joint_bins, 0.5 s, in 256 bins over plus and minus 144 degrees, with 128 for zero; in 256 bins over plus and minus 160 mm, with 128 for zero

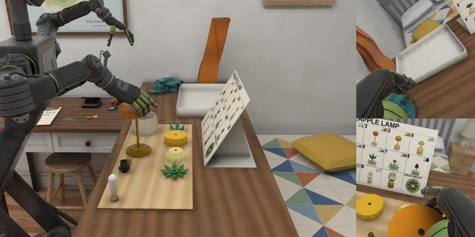R joints 94 76 -89 137 -121 63 -84, 423 -178 225, 13 43 -89, 96 -30 0, 96, tips 17 -9 123, 23 126 113, 3 94 124, -14 90 122, -28 84 109. L joints 45 109 -18 115 103 -74 18, 355 467 344, 0 0 -100, -100 0 0, 96, tips 15 12 123, 21 -106 124, 4 -106 125, -13 -107 122, -28 -104 102. Torso joints 464. Base. Camera 458 -1341 650, 10 92 -38, 99 -11 -1

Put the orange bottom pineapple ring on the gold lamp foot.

128 122 128 129 125 132 134 236 128 128 128 128 128 128 128 128 128 128 128 128 128 128 128 128 128 128 128 128 128 128 255 128 128 128 128 128 128 128 128 128 128 128 128 128 128 128 128 128 128 128
